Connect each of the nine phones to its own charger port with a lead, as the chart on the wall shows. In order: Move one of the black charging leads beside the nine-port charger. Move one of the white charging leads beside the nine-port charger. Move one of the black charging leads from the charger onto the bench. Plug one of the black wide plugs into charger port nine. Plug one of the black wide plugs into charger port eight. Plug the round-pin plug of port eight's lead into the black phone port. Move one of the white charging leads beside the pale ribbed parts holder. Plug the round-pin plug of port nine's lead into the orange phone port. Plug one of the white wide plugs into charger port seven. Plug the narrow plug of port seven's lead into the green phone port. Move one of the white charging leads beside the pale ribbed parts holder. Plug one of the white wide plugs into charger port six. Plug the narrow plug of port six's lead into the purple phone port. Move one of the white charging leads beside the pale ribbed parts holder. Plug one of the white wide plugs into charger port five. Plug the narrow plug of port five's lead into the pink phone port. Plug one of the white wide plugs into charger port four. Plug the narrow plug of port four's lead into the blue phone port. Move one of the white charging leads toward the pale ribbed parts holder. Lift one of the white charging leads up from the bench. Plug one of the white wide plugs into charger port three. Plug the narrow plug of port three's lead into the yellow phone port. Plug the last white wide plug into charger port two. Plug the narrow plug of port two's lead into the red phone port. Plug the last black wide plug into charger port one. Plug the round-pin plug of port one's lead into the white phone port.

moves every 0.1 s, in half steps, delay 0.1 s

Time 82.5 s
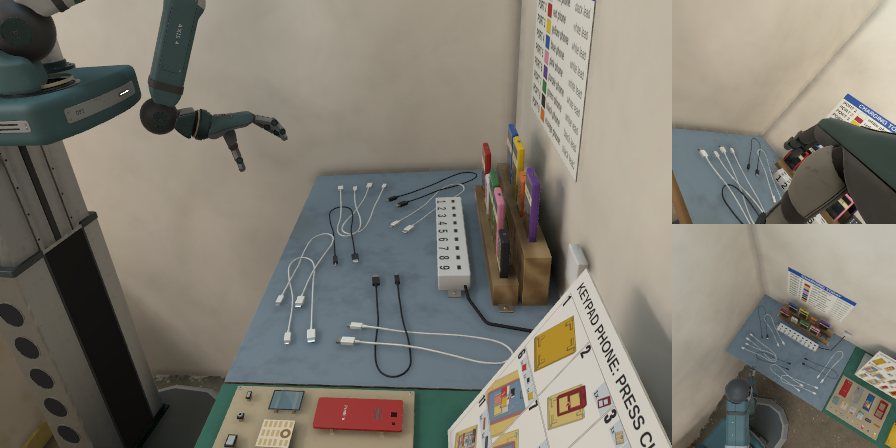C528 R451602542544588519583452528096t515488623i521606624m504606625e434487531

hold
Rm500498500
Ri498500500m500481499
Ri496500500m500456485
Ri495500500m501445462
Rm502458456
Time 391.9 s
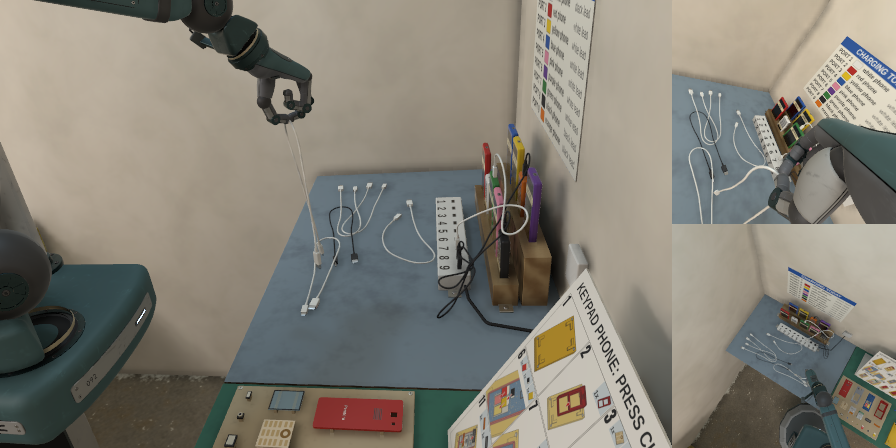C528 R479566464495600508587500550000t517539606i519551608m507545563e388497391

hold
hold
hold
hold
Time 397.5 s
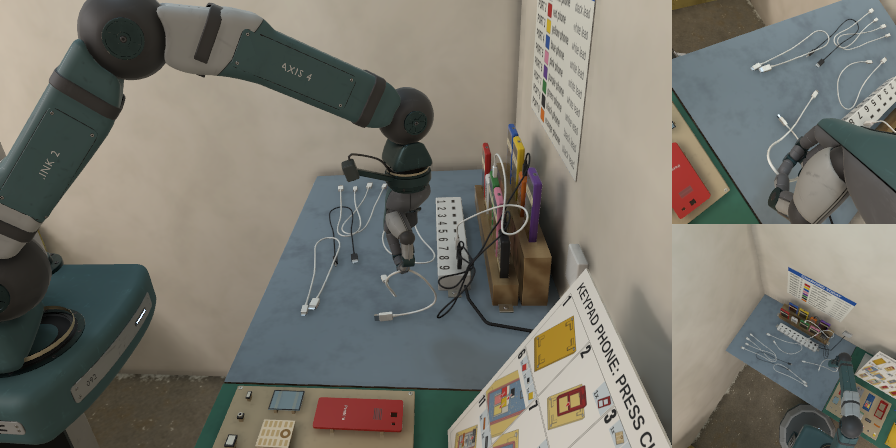C528 R519616416504580440494560580000t518539606i519551608m507545563e444518406

R508576454501510498500
R510578461501508498500
R507576466500508500500
R506568470500506500500
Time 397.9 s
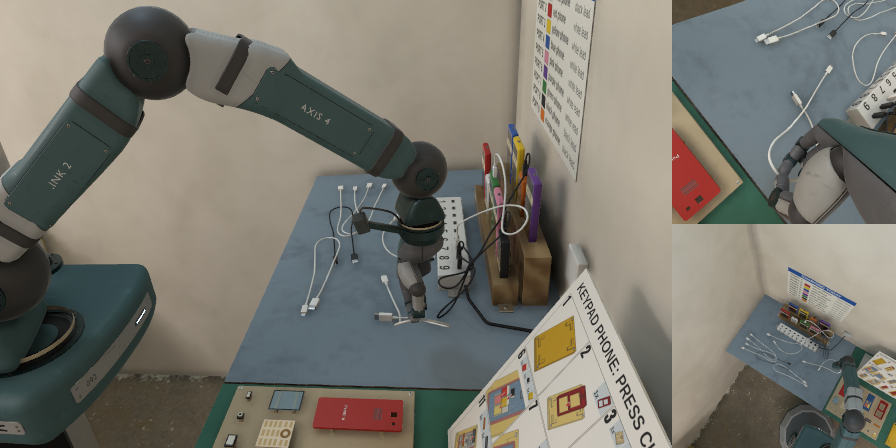C528 R520632407500580440500560580000t518539606i519551608m507545563e450524403

R505558478500504500500
R504550484501502498500
R503548486501502498500
R502546486500504500500
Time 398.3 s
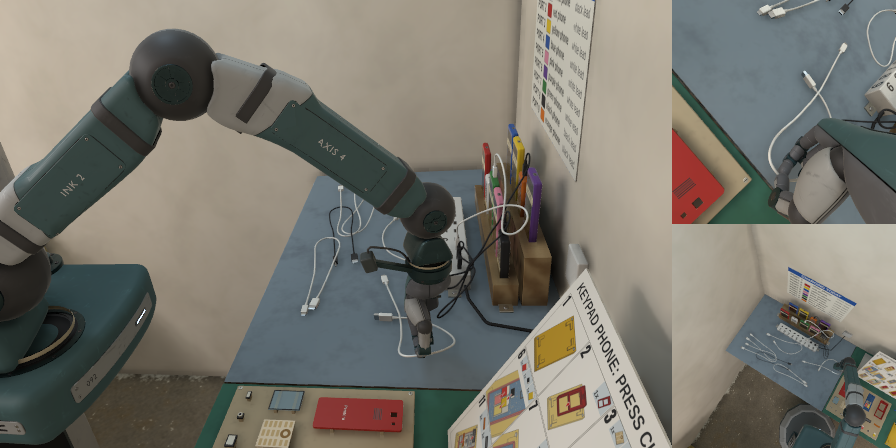C528 R521644403498580440502560580000t518539606i519551608m507545563e456530401

R503542488
R500526494
R501510498
Ri501495497
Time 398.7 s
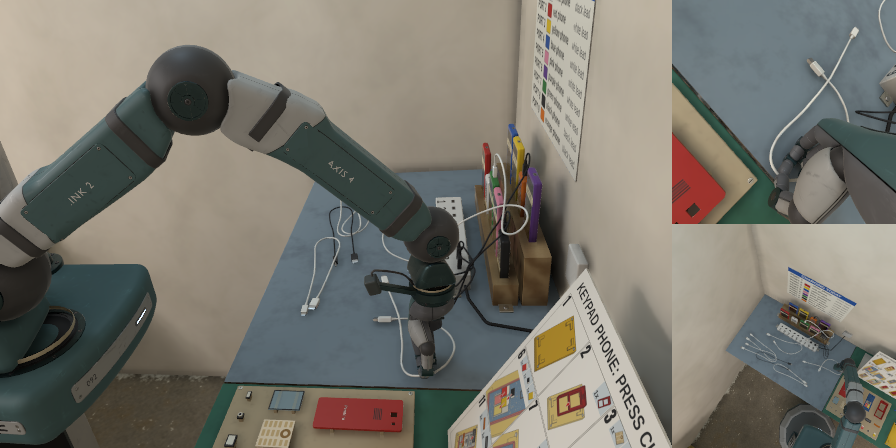C528 R522651401497580440504560580000t518539606i519551608m507545563e460535401

hold
R499498502
R496474509500498500500
R494446519500496500500
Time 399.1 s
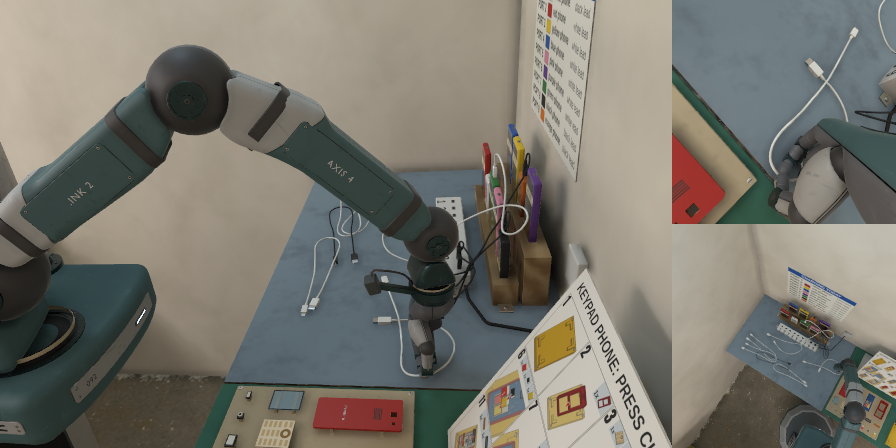C528 R522651401497580440504560580000t518539606i520551608m507545563e459534401

R494424530500494500500
R492416536500492500500
R492414540500492500500
R491416544500490500500
